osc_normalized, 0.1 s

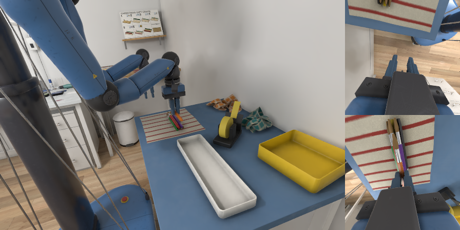R 437 31 73, 0 -1 -100, 100 4 0, 12. L 350 291 82, 0 -17 -98, -100 -4 1, 29. Base. Camera 275 -688 397, 18 89 -42, 97 -24 -10

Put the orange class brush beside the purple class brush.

[-0.006, 0.045, -0.024, 0.000, 0.000, 0.000, 0.84, 0.000, 0.000, 0.000, 0.000, 0.000, 0.000, 0.38, 0.000, 0.000, 0.000]
